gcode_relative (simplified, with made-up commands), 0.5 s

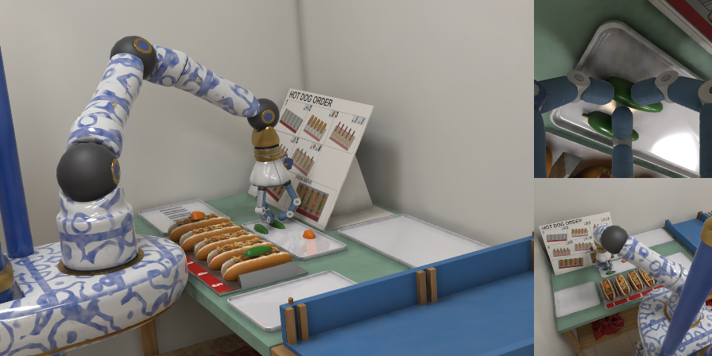R 525 219 13, 1 -1 -100, 7 -100 1, 17, tips 0 -17 132, 14 8 132, -14 7 132. Base. Camera -301 -1544 609, 41 88 -24, 89 -44 -9

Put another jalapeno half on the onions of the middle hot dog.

G91 G1 X-1.0 Y-23.7 Z0.5 A0.0 B0.0 C0.0 S17.4
